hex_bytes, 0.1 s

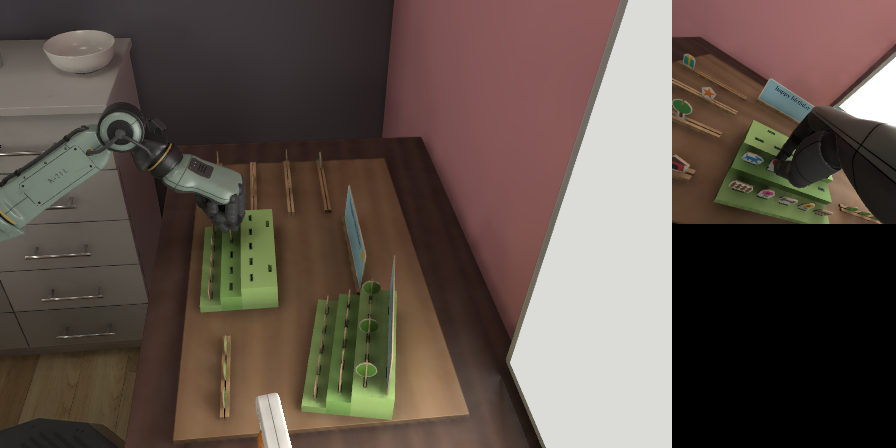R -179 714 877, 13 99 2, 99 -13 -8, 0, tips 20 49 148, 23 64 150, 8 54 76, -14 51 68. Base. Camera 797, 2 63 78, 100 -3 0

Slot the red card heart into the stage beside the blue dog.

8067FE7EE800800800FFF800800800800800800800800800800800800800800800
